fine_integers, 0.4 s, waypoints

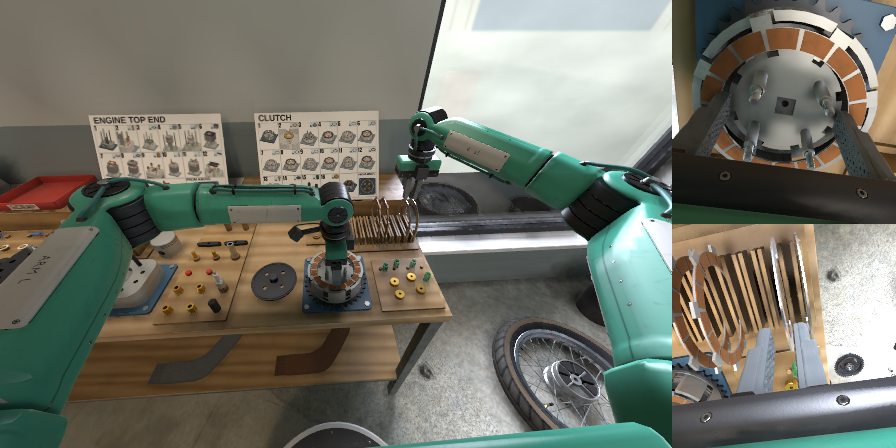R 705 -274 162, 0 0 -100, -2 -100 0, 17. L 521 -31 65, 0 -1 -100, 100 0 0, 87. Base. Camera 140 -7 545, 76 -5 -65, -7 -100 0
70496,-27401,16151,-31404,337,29,1716,52066,-3130,6508,22197,22130,-46,8742,0,0,0

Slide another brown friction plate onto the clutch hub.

70563,-27409,12576,-31336,343,-52,1716,52152,-3147,5668,22196,22131,-48,9627,47,-57,5
